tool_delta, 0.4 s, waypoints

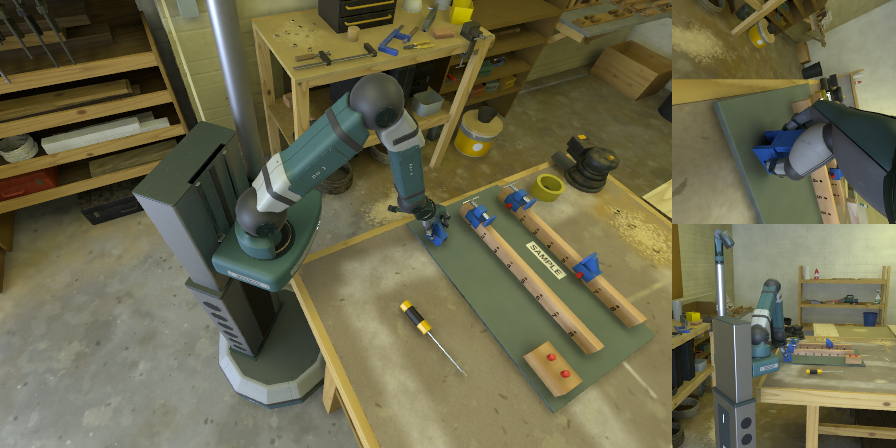R 368 873 607, 30 91 -29, 69 0 72, 33, tips 15 23 124, 21 71 125, 4 71 125. Base. Camera 915, 4 81 58, 100 -5 0

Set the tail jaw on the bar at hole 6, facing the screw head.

R463505487502500504485t502522494i500486497m500492498 B500500500
